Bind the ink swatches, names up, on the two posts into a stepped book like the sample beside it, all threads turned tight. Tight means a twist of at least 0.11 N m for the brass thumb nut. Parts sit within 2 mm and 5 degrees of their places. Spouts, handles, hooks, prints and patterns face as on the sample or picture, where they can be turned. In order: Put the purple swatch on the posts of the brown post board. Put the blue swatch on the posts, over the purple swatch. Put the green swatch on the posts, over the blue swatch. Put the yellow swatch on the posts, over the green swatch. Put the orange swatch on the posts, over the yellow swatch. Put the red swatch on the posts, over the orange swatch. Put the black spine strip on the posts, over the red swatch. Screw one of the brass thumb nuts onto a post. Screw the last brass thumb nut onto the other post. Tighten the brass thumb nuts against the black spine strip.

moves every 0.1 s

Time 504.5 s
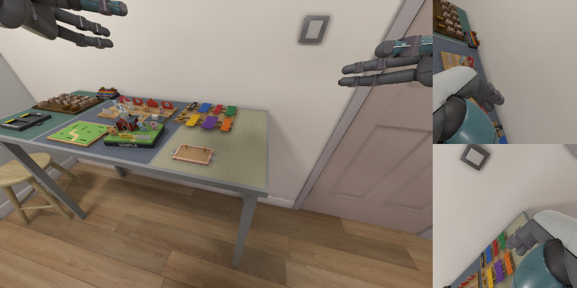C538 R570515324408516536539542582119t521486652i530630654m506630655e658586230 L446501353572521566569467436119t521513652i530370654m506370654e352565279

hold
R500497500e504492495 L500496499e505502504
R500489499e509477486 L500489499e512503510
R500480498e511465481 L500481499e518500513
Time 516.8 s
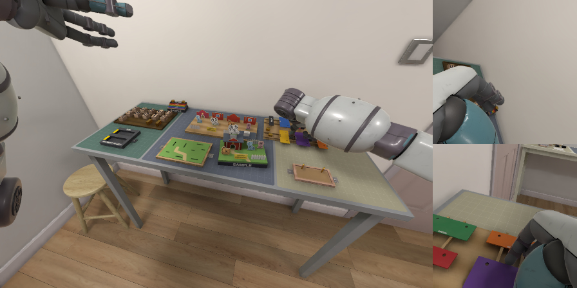C538 R603607397510592539597501474040t522517653i522599654m508555593e632559288 L447501357572520566569467435119t521514652i530370654m506370654e371581296

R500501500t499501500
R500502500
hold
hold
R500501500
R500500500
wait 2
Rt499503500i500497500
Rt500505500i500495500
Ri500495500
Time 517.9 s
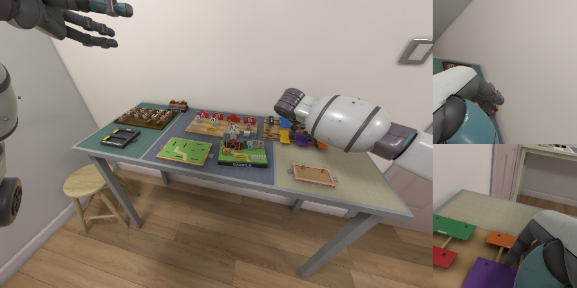C538 R603607397510592539597501474036t522519653i522596654m508555593e632559288 L447501357572520566569467435119t521514652i530370654m506370654e371581296

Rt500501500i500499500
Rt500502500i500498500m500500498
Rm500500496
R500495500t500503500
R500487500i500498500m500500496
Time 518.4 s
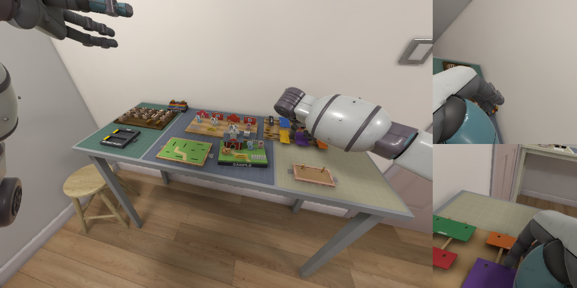C538 R603605397510592539597501474033t522521653i522594654m508555589e632559287 L447501357572520566569467435119t521514652i530370654m506370654e371581296

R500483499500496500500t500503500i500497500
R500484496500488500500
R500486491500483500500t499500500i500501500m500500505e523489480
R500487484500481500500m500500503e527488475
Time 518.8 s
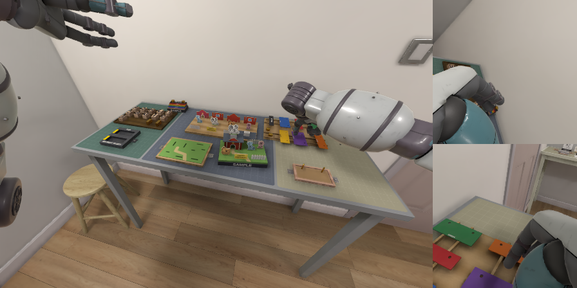C538 R603598394503592540600500493031t522523653i522593655m508554590e637555283 L447501357572520566569467435119t521514652i530370654m506370654e371581296

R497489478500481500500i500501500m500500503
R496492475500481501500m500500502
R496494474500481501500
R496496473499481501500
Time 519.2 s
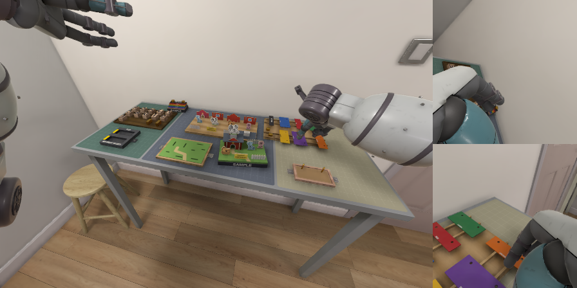C538 R600595383492592539598499521031t521522653i522594655m508554592e649552270 L447501357572520566569467435119t521514652i530370654m506370654e371581296

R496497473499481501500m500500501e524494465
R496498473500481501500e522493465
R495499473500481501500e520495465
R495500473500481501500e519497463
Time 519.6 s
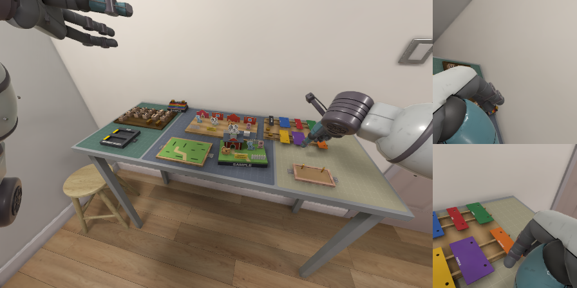C538 R597594371482592535588499548031t521522653i522594655m508554593e659550255 L447501357572520566569467435119t521514652i530370654m506370654e371581296

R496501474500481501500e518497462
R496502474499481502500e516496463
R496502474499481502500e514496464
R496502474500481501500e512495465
